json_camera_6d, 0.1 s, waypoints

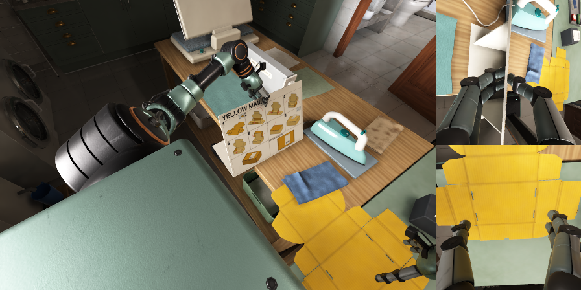R 501 325 538, -3 51 86, 85 -44 29, 126, tips 0 -75 146, 12 74 147, -12 74 147. L 186 -174 777, 57 56 61, 48 38 -79, 0, tips 0 4 144, 12 -10 146, -12 -10 146. Base. Head 54 54. Camera 1636, 0 -58 -81
{"right": {"position": [0.501, 0.325, 0.538], "rotation": [-0.524, -0.740, 0.422, 0.851, -0.436, 0.292], "gripper": 0.126, "thumb": [0.000, -0.075, 0.146], "index": [0.012, 0.074, 0.147], "middle": [-0.012, 0.074, 0.147]}, "left": {"position": [0.186, -0.174, 0.777], "rotation": [0.674, -0.737, 0.053, 0.476, 0.378, -0.794], "gripper": 0.000, "thumb": [0.000, 0.004, 0.144], "index": [0.012, -0.010, 0.146], "middle": [-0.012, -0.010, 0.146]}, "base": [0.000, 0.000, 0.000], "head": [0.951, 0.949]}

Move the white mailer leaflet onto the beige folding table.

{"right": {"position": [0.501, 0.326, 0.539], "rotation": [-0.515, -0.747, 0.420, 0.857, -0.430, 0.285], "gripper": 0.126, "thumb": [0.000, -0.075, 0.146], "index": [0.012, 0.074, 0.147], "middle": [-0.012, 0.074, 0.147]}, "left": {"position": [0.180, -0.178, 0.787], "rotation": [0.664, -0.744, 0.072, 0.464, 0.334, -0.821], "gripper": 0.000, "thumb": [0.000, 0.005, 0.145], "index": [0.012, -0.011, 0.146], "middle": [-0.012, -0.011, 0.146]}, "base": [0.000, 0.000, 0.000], "head": [0.947, 0.949]}
